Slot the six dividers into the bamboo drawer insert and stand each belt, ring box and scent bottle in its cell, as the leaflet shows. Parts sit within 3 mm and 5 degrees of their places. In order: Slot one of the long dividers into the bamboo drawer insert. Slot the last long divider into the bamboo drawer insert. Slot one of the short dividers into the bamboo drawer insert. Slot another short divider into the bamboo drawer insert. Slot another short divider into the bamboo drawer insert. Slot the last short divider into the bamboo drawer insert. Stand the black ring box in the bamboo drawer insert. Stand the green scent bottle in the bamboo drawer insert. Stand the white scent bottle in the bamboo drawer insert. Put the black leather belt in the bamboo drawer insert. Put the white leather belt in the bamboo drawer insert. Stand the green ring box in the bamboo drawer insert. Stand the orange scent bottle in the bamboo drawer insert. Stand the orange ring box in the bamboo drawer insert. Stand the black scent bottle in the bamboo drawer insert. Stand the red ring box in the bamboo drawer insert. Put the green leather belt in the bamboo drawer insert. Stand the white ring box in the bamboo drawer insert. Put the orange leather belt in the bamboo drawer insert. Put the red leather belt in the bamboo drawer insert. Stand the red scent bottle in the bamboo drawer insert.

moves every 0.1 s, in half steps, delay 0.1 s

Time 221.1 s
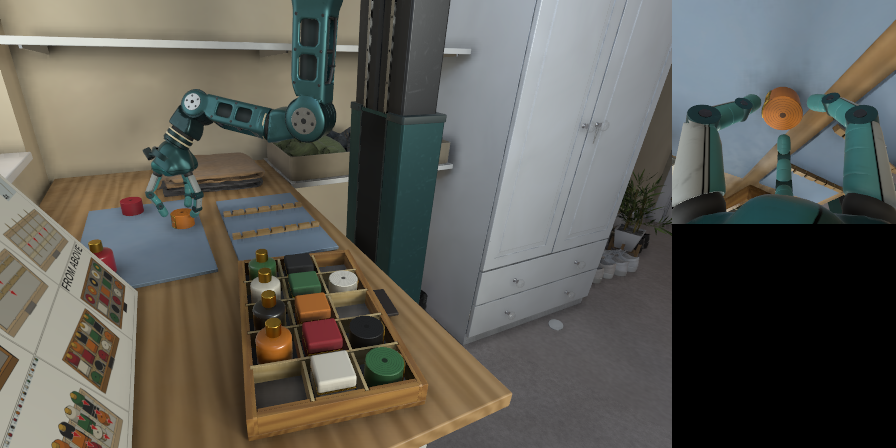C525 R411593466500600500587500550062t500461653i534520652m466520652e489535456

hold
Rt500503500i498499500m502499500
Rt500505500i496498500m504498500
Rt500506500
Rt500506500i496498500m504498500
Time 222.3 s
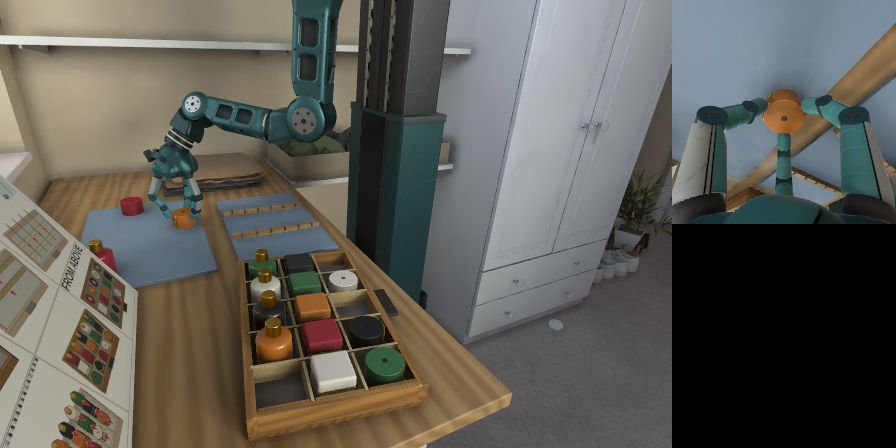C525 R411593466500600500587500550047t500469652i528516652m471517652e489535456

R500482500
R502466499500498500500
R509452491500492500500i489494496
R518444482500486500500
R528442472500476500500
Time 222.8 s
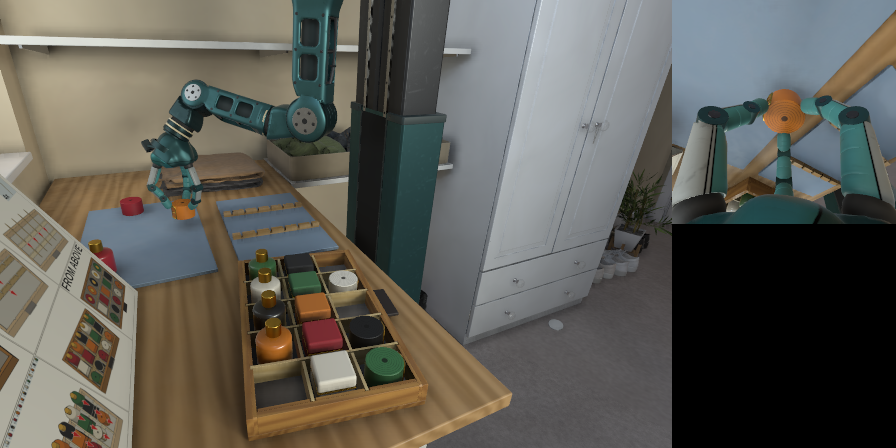C525 R413584464500600500584500555046t500470652i527516652m471517652e491535455

R537444463500466500500
R542452456499462498500
R545462452499462498500
R546472449499462498500
R548478448499462498500
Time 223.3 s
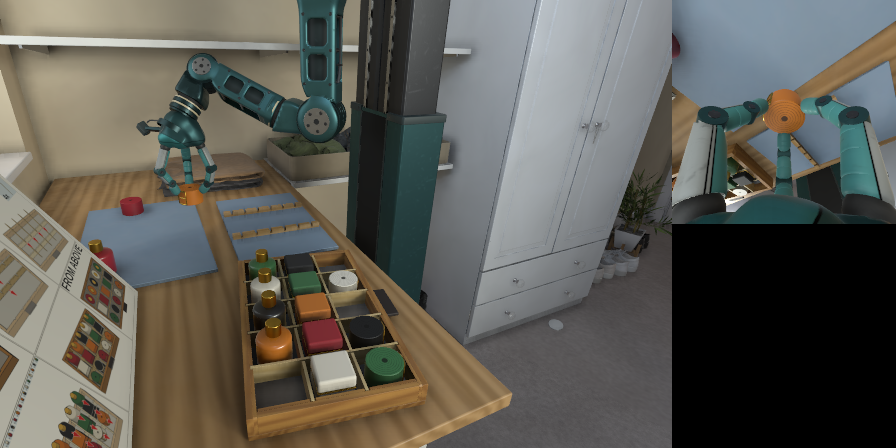C525 R422573454499600501565500576046t500470652i527516652m471517652e495535455

R546482449500462500500
R544486450499464498500
R542490451499462498500
R541492454499462498500
R540494455500462500500
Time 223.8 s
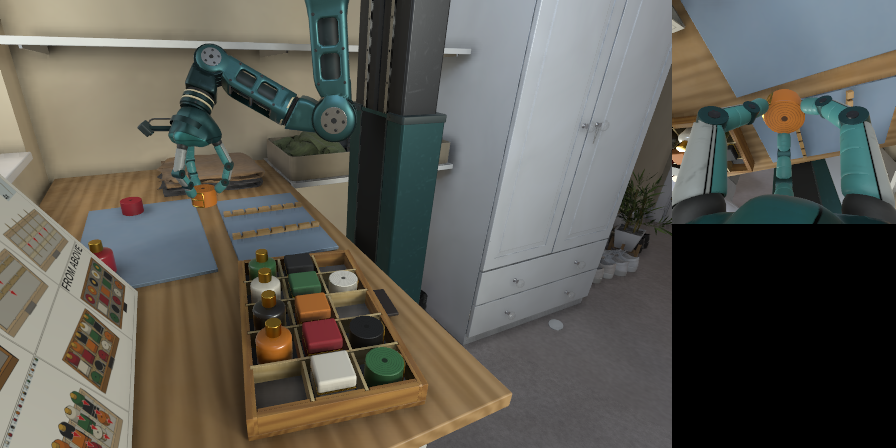C525 R434569441500600501534499594046t500470652i527516652m471517652e502534455

R540494455499464498500
R539496457497464499500
R537496458497462499500
R537496458499462498500
R538498460500462500500
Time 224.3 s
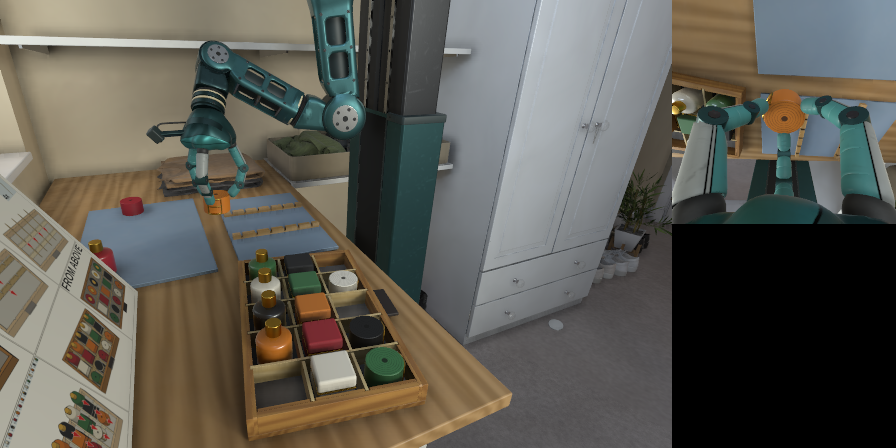C525 R445568428500600500497500600046t500470652i527516652m471517652e505534459

R538498465500464500500
R541500465499464498500
R542500467499462498500
R543502469499462498500
R542502472497462499500
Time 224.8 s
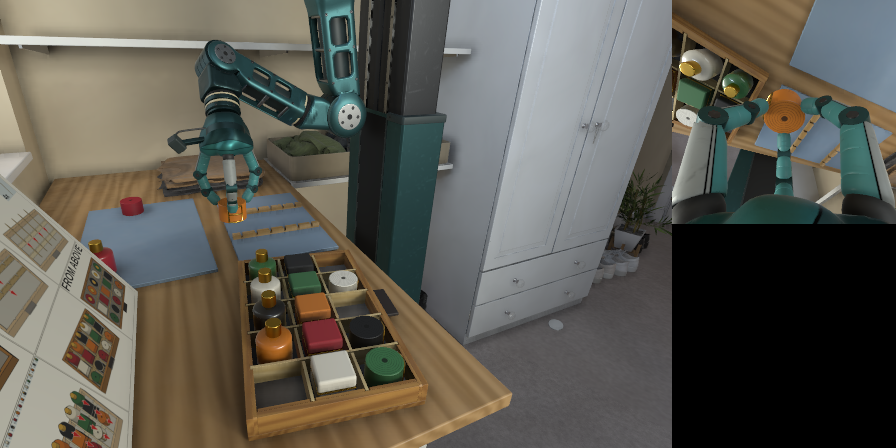C525 R456568419499600501464499593046t500470652i527516652m471517652e504533463

R543504474497464499500
R546506476500464500500
R548508480500462500500
R547508482499462498500
R549510486499464498500
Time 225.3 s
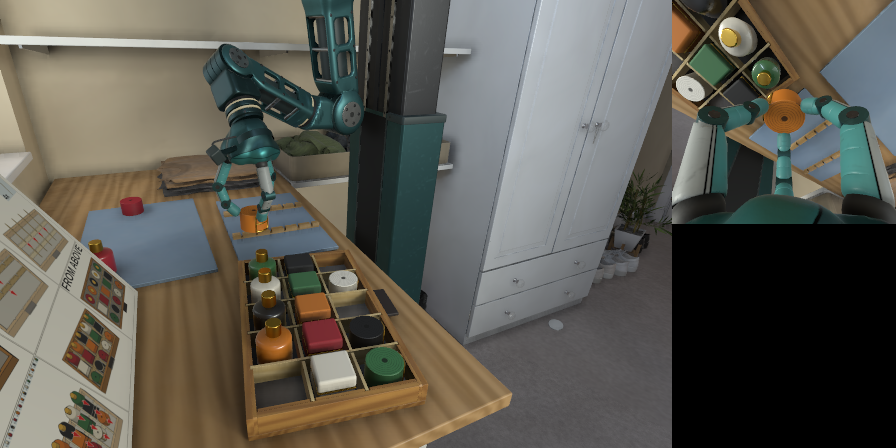C525 R468570413499600500434499575046t500470652i527516652m471517652e503533467

R549512490499464498500t500510497m513491495
R550512492499462498500m513491495
R550514497499462498500m513491495
R549516499500462500500m513491495
R548516502500462500500m513491495
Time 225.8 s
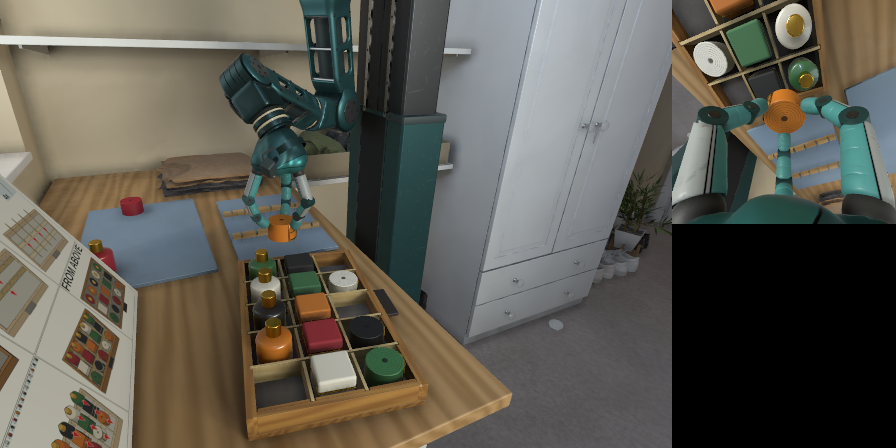C525 R479573411499600500414500552046t500470652i527516652m471516652e502533471

R549516504499462498500m513491495
R549516504499464498500m513491495
R547516505499464498500m513491495
R545518504502464499500m513491495
R545518504502464499500m513491495
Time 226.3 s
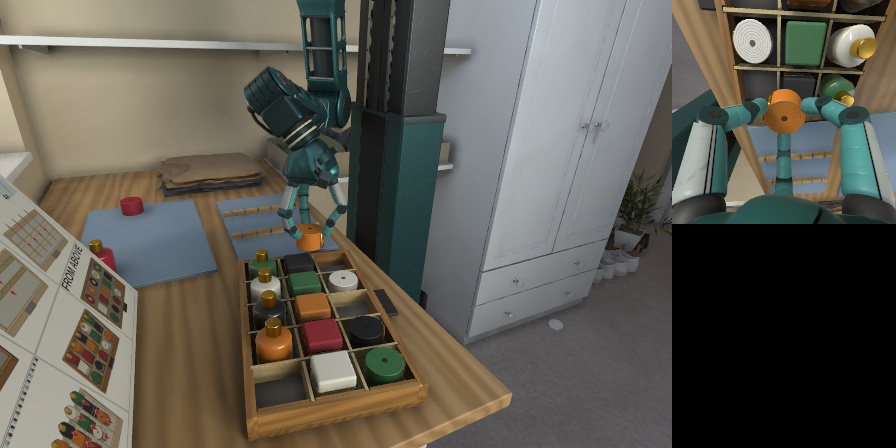C525 R493578412499600500401499517046t500470652i527516652m471516652e497532476

R541516501499466498500m512491495
R535514502499472498500m512491495
R526516502499480498500m512491495
R519518502500486500500m512491495
R510512502500492500500m512491495
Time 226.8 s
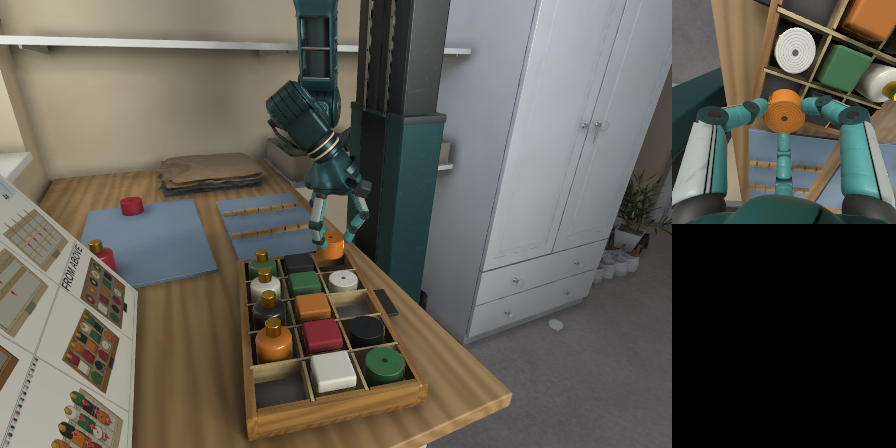C525 R502583412499600500400499494046t500470652i527516652m472516652e493532476

Rm512491495
Rm512491495
Rm512491495
R500502500m512491495
R502514499m512491495
R503526501500498500500m512491495
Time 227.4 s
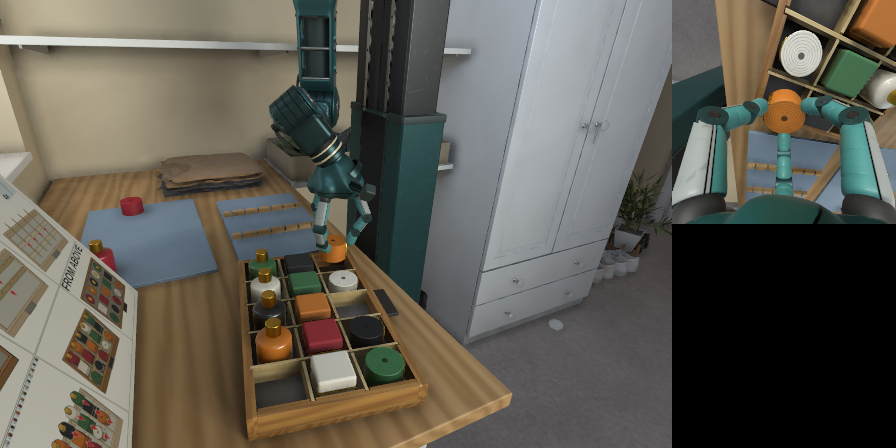C525 R502583412500600499400499492046t500470652i527516652m472516652e493532476

R503532501m512491495
R500534500m512490495
R500528500m512490495
R500520500i489494496m512490495
Ri489494496m512490495
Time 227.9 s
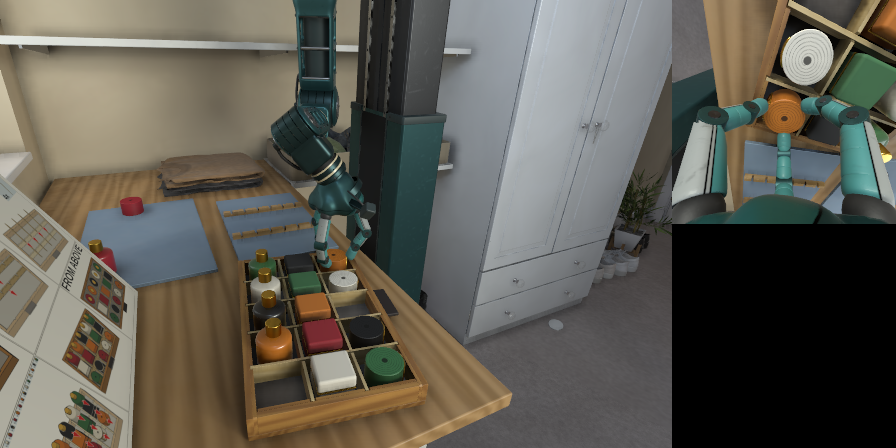C525 R503591412499600500400499491046t500470652i527516652m472516652e492532477

R500502500i489494496m512490495
Ri489494496m512490495
Ri489494496m512490495
Rt500508498i491496498m509493497
R500500500t500503499i497499499m503497499
Rt500499500i501500500m499500500
Rt500499500
Rt500498500i501501500m499501500
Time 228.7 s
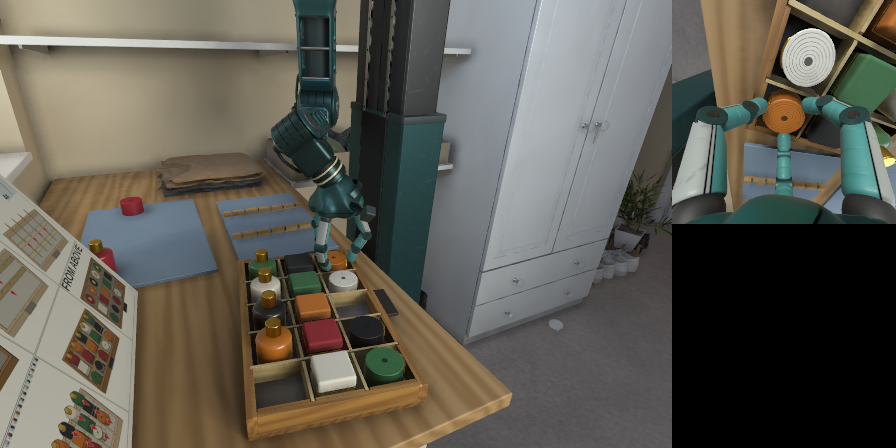C525 R503592412500600499400499491049t500468653i529517652m470517652e492532477

Rt500498500i502501500m498501500
Rt500497500i503502500m497502500
Rt500496500m499501500
hold
Rt500498500
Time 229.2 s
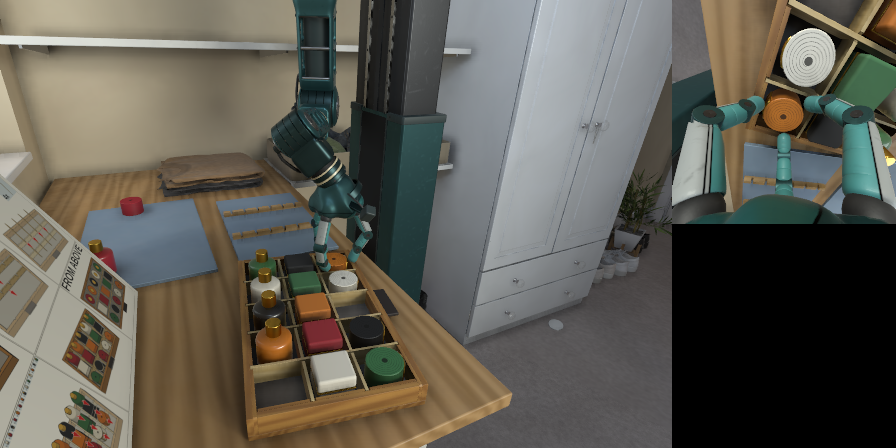C525 R503592412500600499400499491056t500464653i531518652m468519652e492532477

R500496500
R500480500i501500500
R498466501500498500500t500498500i503501500m498501500
R488464499500494509500
R475470499498488519500
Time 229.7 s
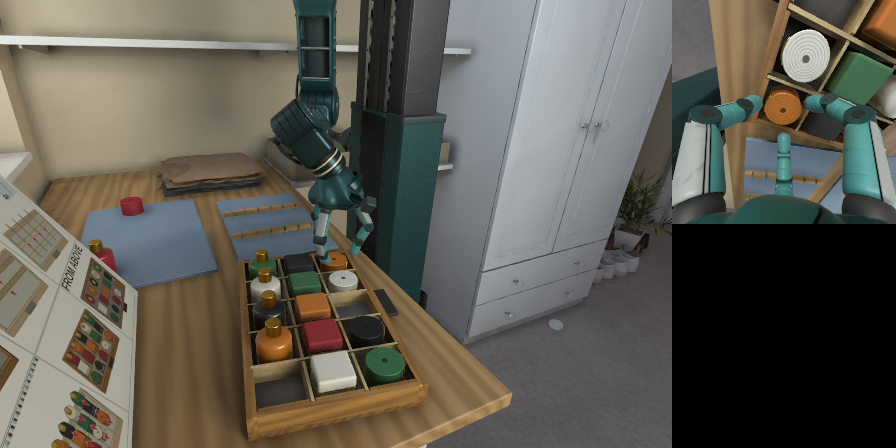C525 R501587412497600499401497489060t500462653i533519652m467519652e492532477

R467476501497484524500
R462480501496482527500
R461484502495482530500
R461484502492484529500
R454486501492484529500
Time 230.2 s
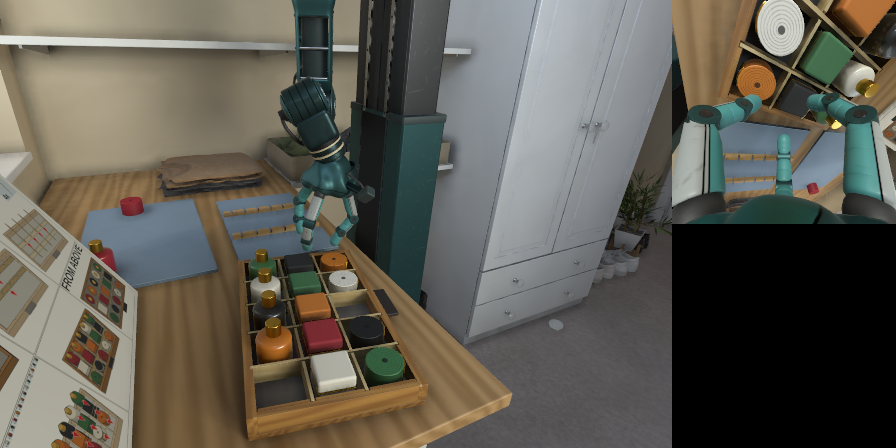C525 R491581413474596493407473475061t500461653i534520652m466519652e490532478

R441490499492484529500
R423496495491484527500
R410502490490482523500
R404508489491478518500
R407512490494474514500
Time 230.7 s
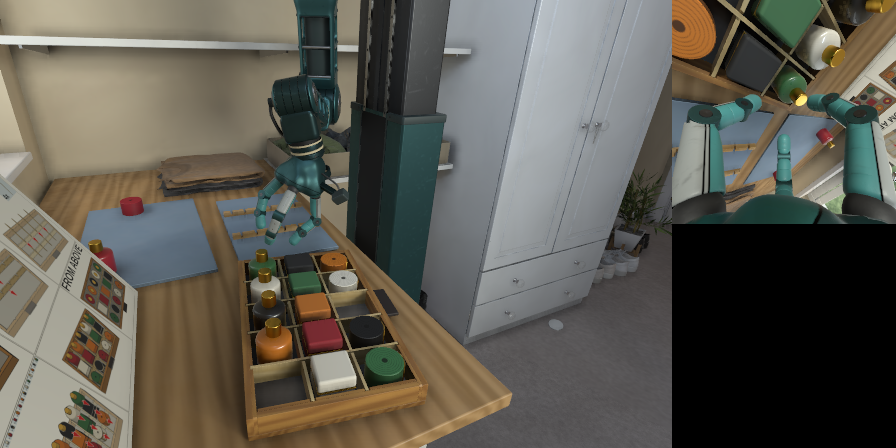C525 R473580411457588481419453465061t500461653i534520652m466519652e493531480

R415514488496470509500
R424516488498470505500
R432516490499470503500
R437514492499468503500
R441512494501468502500
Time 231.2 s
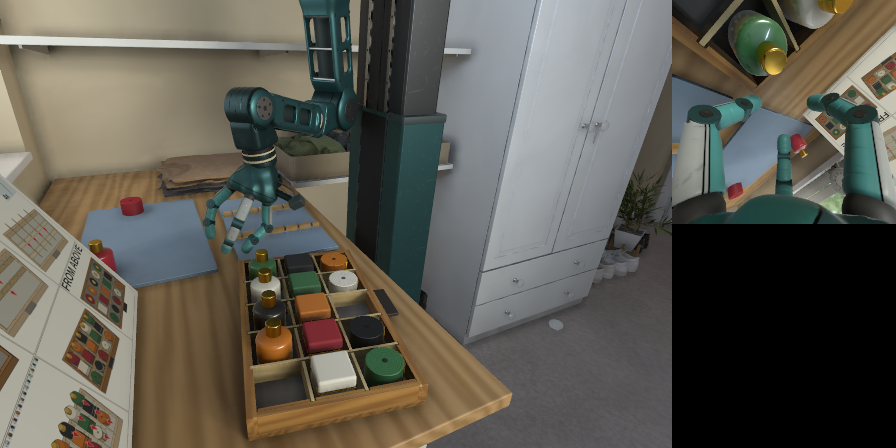C525 R451584408461585465435448445061t500461653i534520652m466519652e502533471

R442512496501470502500
R444512500502470499500
R444510504502470499500
R442508510504470500500
R443506516504470500500
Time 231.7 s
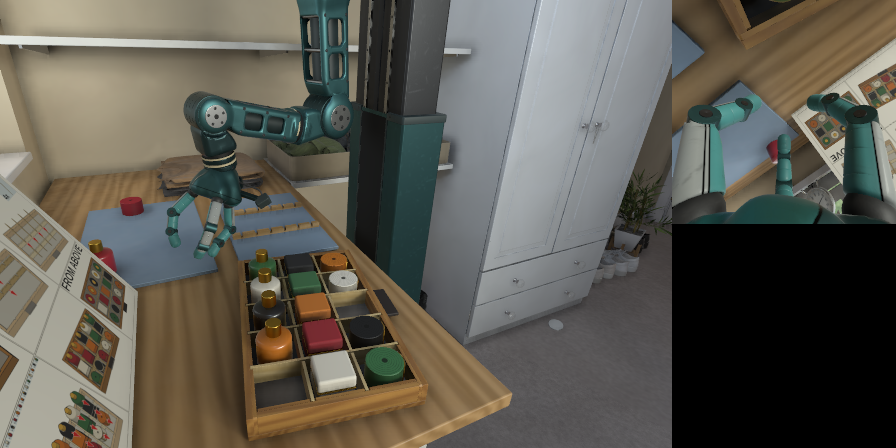C525 R437587409471586457451449430061t500461653i534520652m466519652e498534462

R441504521505470497500
R441504526507470496500
R440502531508470498500
R439500538509470500500
R438498546511470499500
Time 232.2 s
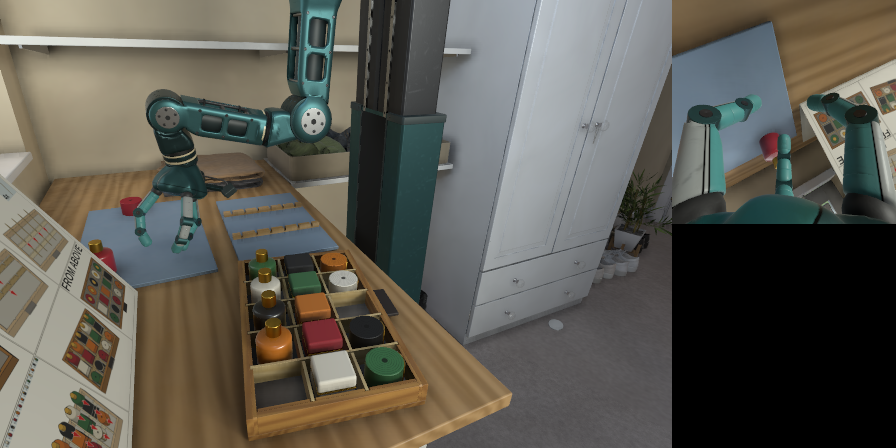C525 R420588417487589456474454415061t500461653i534520652m466519652e484535453

R437498553512470498500
R435496561515470499500
R434492568515472499500
R433490575518472500500
R434488581519472502500
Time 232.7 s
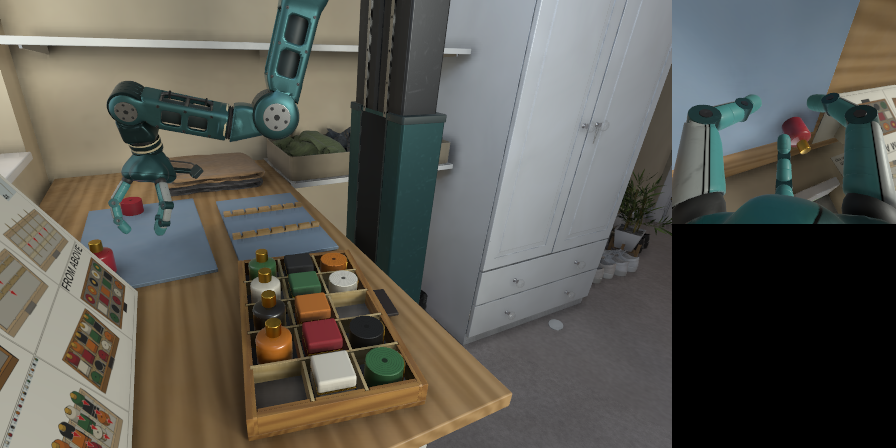C525 R404587434500594466497466406061t500461653i534520652m466519652e468532451

R438486584519474502500
R441486587520476503500
R441486587520474503500
R443486586518470504500
R446486582517470507500
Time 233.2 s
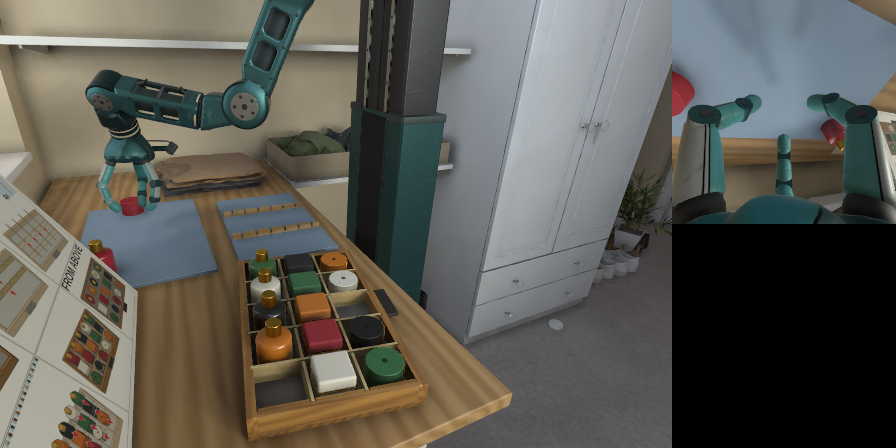C525 R390584455505598480519480404061t500461653i534520652m466519652e457528453

R448488578517470507500
R450488573517468507500
R454488569514468506500
R460492559511472508500
R465492550509474509500
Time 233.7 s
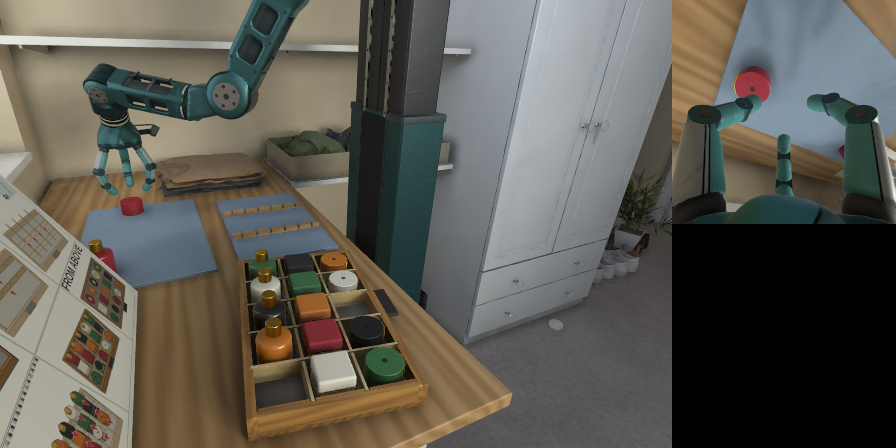C525 R377581475504600495546494412061t500461653i534520652m466519652e449524458

R475496538507480505500
R482498527506486503500
R489500514
R497498504501498502500
R500498500
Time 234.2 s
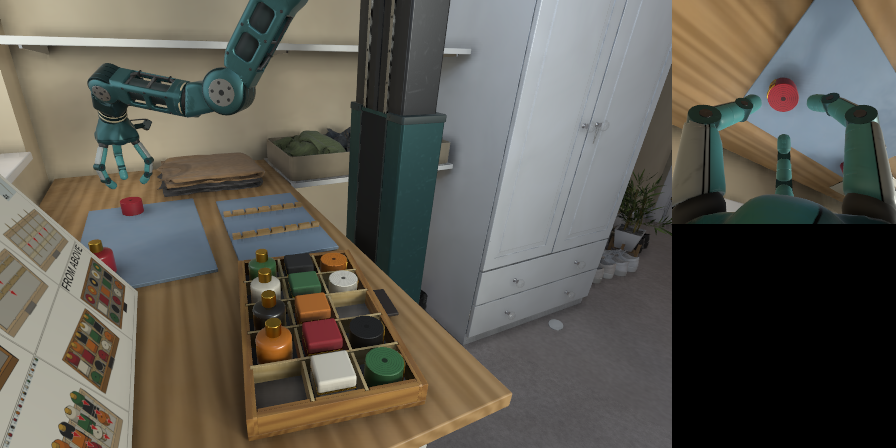C525 R371580483501600500558500418061t500461653i534520652m466519652e447523461

hold
R500504500
R502518499
R502536499
R502550499
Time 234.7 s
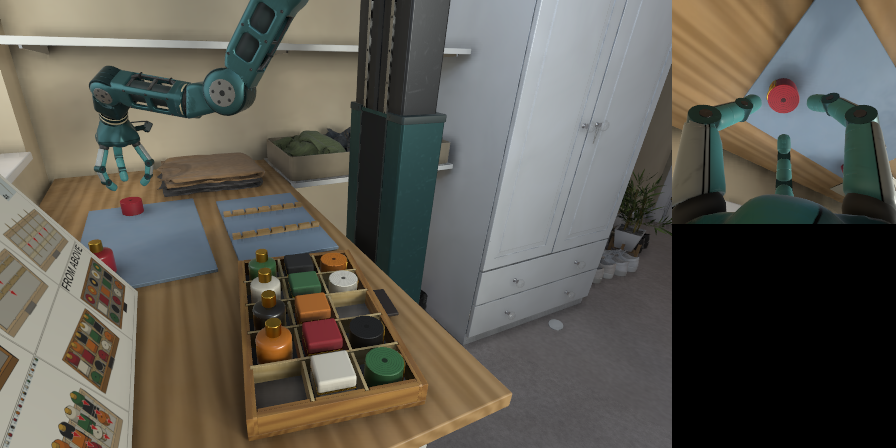C525 R372584483501600500558500418061t500461653i534520652m466519652e447523461

R502552499
R502542499
R500530500
R500516500
hold
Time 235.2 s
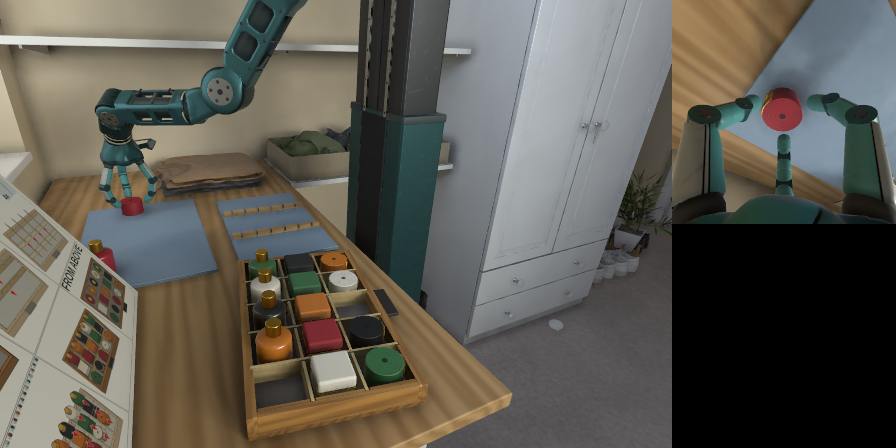C525 R372593483501600500558500418061t500461653i534520652m466519652e446523461

hold
Rt500503500i498499500m502499500
Rt500506500i496498500m504498500
hold
Rt500506500i496498500m504498500
Rt500506499i496498500m504498500
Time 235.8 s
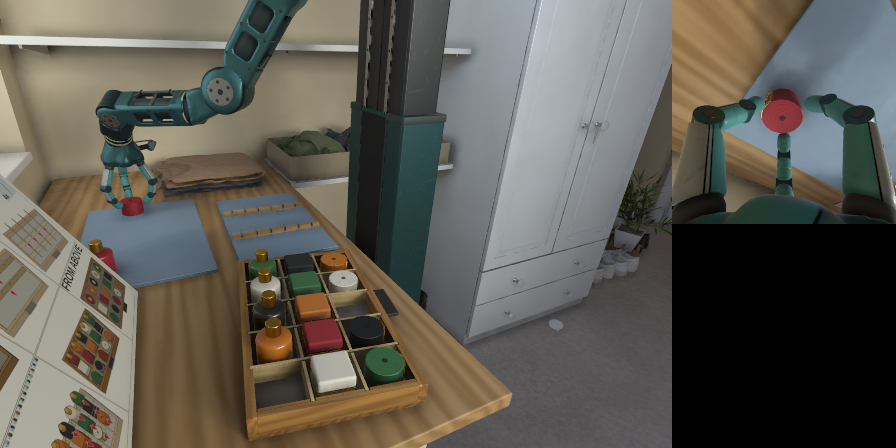C525 R372593483501600500558500418053t500466653i531518652m470518652e446523461

Rt500501499i496498500m501499500
Rt500499500i496498501m499500500
Rt500501500i500500501m501499500
Rt500506498i496498498m507496498
Rt500510497i491495496m512493496
R500498500t500511497i488493495m514492495
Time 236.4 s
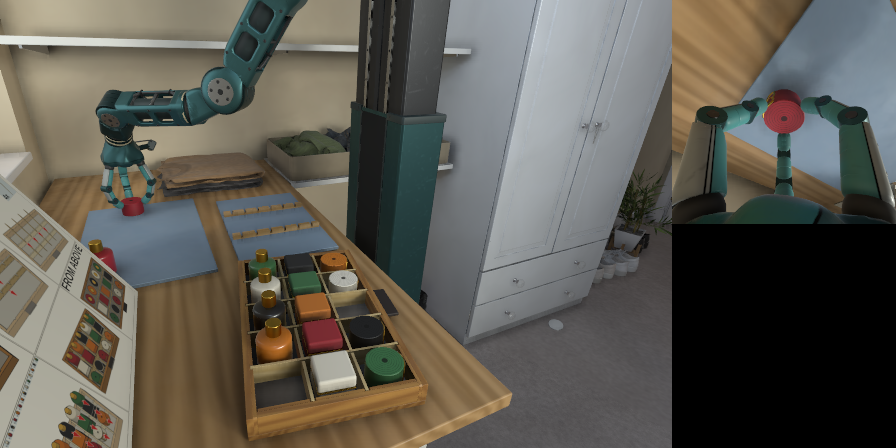C525 R372593483501600500558500418047t500469652i527516652m471517652e446523461

R500482500
R500462500
R500442500
R504432495500502500500
R520448469494512497500
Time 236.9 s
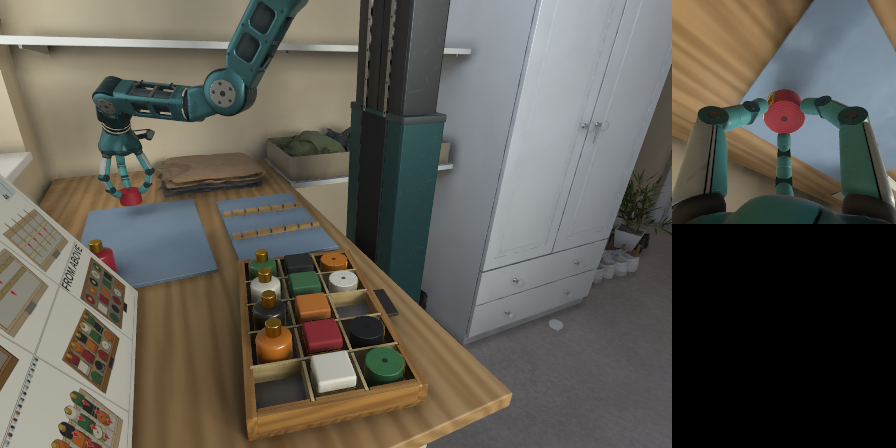C525 R372582483500600500557500418046t500470652i527515652m471517652e448524461

R539472437489524492500
R552494417486530491500
R557504410484530490500
R561512410482530491500
R560514411482530491500
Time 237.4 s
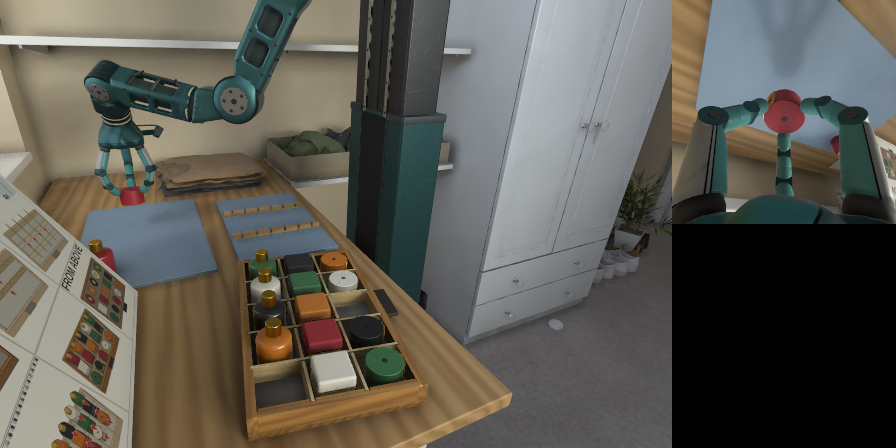C525 R384580465504599489538488408046t500470652i527515652m471517652e453526456

R560516411483530493500
R559516409481528494500
R560516411481528494500
R561516412482528496500
R559514418483528498500
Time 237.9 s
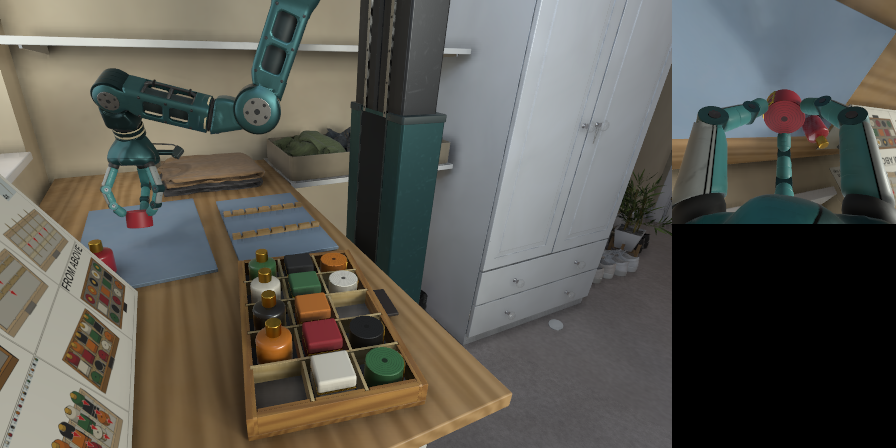C525 R401584438503596471510471405046t500470652i527515652m471517652e465531451

R559512427483528498500
R557510437484530499500
R557508444487530500500
R554506452487530500500i489494496m514494495
R550504458489530501500m514494495
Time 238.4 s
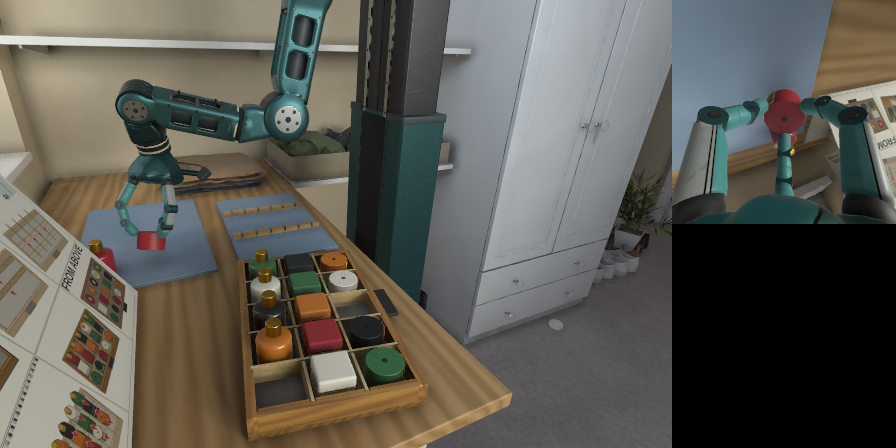C525 R414586422494592460487460409046t500470652i527515652m471517652e475534451

R550504465489530501500t500510496m514494495
R549502468491530500500m514494495
R548500475492530502500m514494495
R545498479494530501500m514494496
R544498484494532501500t500510497m514494496
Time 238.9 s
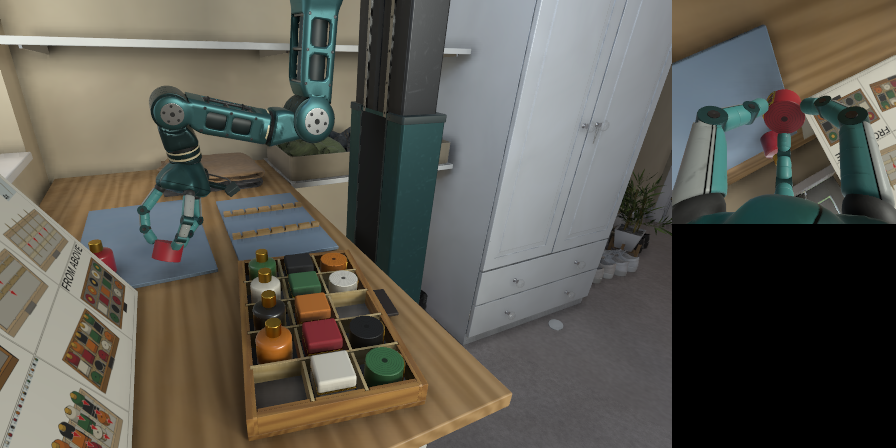C525 R427587413479588457462452421046t500470652i527515652m471517652e490535456

R543498487495532503500m514494496
R543496491495530503500i489494496m514494495
R540494495496530502500i489494496m514494495
R539494498496532502500i489494496m514494495
R539494498498532501500i489494496m514494495
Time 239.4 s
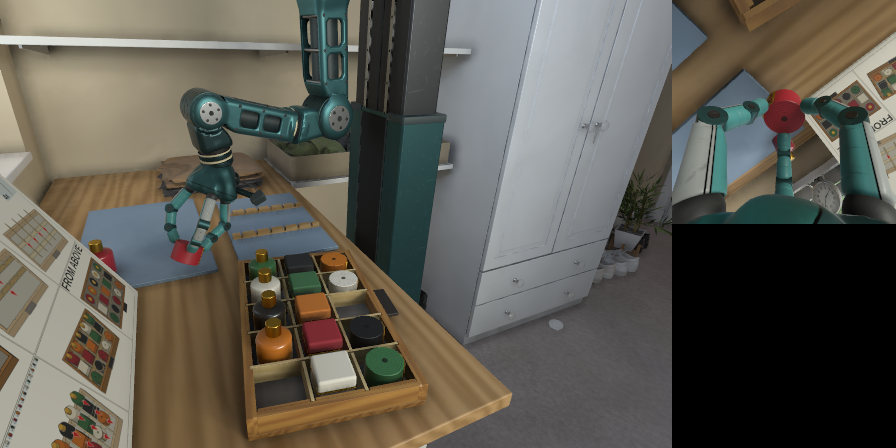C525 R438585411465586463442449437046t500470652i527515652m471517652e499534463

R538494500497530499500i489494496m514494495
R537494506497530499500i489494496m514494495
R536492508498530501500i489494496m514495495
R537492510500530500500i489494496m514495495
R537492510500532500500i489495496m514495495
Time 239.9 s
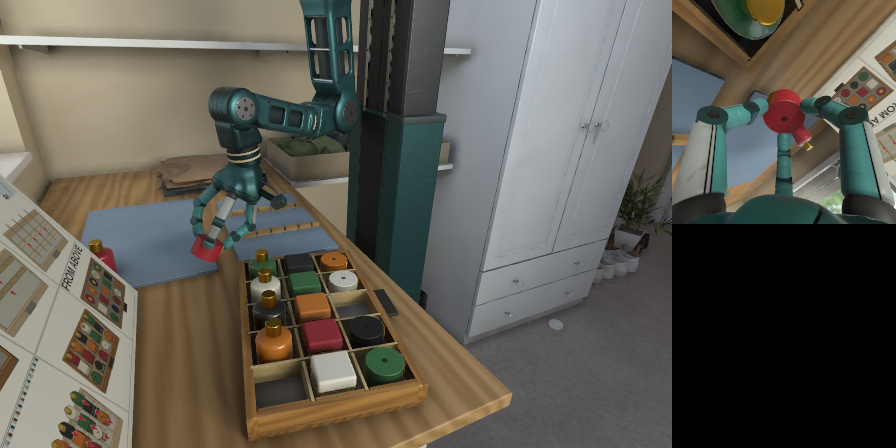C525 R448584412455585473427448456046t500470652i527515652m471516652e502533470

R535492511498532501500m514495496
R535490511499530498500m514495496
R538490512499530498500m514495496
R541490510499532498500i489495497m515495495
R543490509499532498500i489495497m515495495
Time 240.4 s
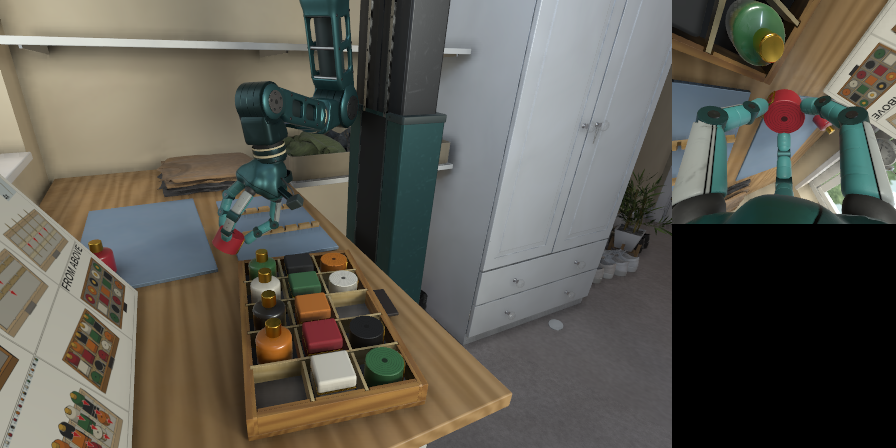C525 R456581415450585485418448476046t500470652i527515652m471517652e502532476

R547488507500530496500i489495497m515495495
R555488506502530495500i489495496m515495495
R569486498500530491500i489495496m515495495
R582484489500526487500i489495496m515495495
R590484474500516482500i489495496m515495495
